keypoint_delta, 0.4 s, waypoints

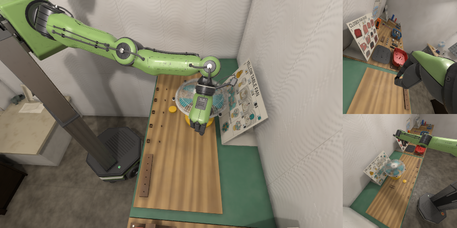R 75 547 340, 0 100 -9, -38 -8 -92, 0, tips 16 36 124, 17 57 126, 6 45 63, -10 43 56. Base. Camera 887, -5 79 61, 100 7 0

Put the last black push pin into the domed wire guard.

R499497500500499498503501506t502518494i503483493m500500500r500500500 B500500500
